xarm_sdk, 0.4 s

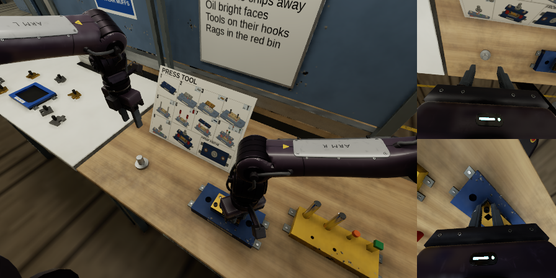R 363 -32 69, 0 0 -100, -49 87 0, 21. L 554 349 222, 0 0 -100, -34 -94 0, 49. Base. Camera 134 16 668, 65 12 -75, 18 -98 0
right.set_servo_cartesian([363.0, -32.1, 69.1, -179.8, 0.0, -150.4])
right.set_gripper_position(158)
left.set_servo_cartesian([553.6, 349.0, 222.2, 180.0, 0.1, -19.8])
left.set_gripper_position(380)
base.move(0.0, 0.0, 0.0)

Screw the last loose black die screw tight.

right.set_servo_cartesian([363.3, -31.7, 77.8, -180.0, 0.4, -113.5])
left.set_servo_cartesian([553.7, 349.1, 222.2, 180.0, 0.1, -19.8])
base.move(0.1, -0.2, 0.0)
